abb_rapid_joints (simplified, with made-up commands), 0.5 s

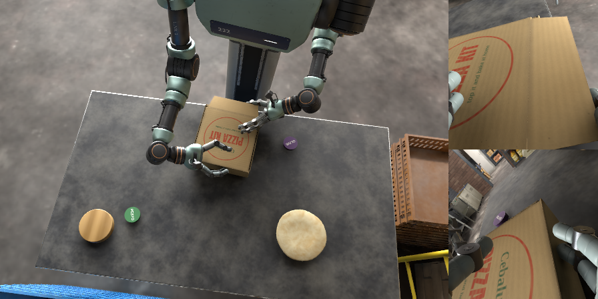R joints 7 -5 78 66 -103 29, 384 13 87, -27 91 -30, 80 4 -60, 61, tips 0 -39 146, 12 37 147, -12 41 146. L joints -51 0 126 62 -70 -28, 191 41 77, 22 -84 -50, -94 -6 -32, 123, tips 0 70 146, 12 -70 147, -12 -70 147. Torso joints 780. Base. Camera 781 82 1172, -37 -7 -93, -26 96 3
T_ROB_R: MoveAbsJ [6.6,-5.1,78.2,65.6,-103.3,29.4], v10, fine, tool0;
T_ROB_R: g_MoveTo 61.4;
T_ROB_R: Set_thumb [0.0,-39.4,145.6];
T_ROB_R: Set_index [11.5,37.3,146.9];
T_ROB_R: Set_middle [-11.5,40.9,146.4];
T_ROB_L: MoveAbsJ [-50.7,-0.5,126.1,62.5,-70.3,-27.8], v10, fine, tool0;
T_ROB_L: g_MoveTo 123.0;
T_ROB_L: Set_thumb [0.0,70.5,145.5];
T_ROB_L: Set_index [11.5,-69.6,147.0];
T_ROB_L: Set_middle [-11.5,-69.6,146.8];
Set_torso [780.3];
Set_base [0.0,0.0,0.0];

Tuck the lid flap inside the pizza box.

T_ROB_R: MoveAbsJ [6.4,-5.2,78.0,65.7,-103.6,29.7], v10, fine, tool0;
T_ROB_R: g_MoveTo 47.4;
T_ROB_R: Set_thumb [0.0,-39.7,145.5];
T_ROB_R: Set_index [11.5,37.6,146.9];
T_ROB_R: Set_middle [-11.5,23.1,144.7];
T_ROB_L: MoveAbsJ [-49.7,0.4,128.0,63.9,-68.7,-31.9], v50, fine, tool0;
T_ROB_L: g_MoveTo 112.3;
T_ROB_L: Set_thumb [0.0,64.0,148.2];
T_ROB_L: Set_index [11.5,-69.5,147.1];
T_ROB_L: Set_middle [-11.5,-69.9,146.9];
Set_base [0.1,-0.1,0.0];
